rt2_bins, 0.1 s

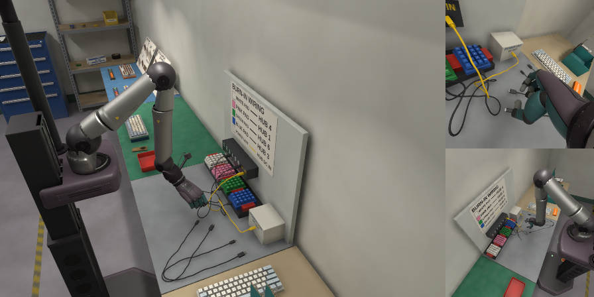R 430 -97 915, 21 12 -97, 48 -88 -1, 11, tips 18 28 107, 17 65 108, 6 43 74, -10 40 66, -21 39 59. Base. Camera 150 -1076 1838, 31 78 -54, 92 -38 -2

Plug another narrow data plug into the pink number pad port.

0 124 127 114 127 128 138 226 128 128 128 128 128 128 128 128 128 128 128 128 128 128 128 128 128 128
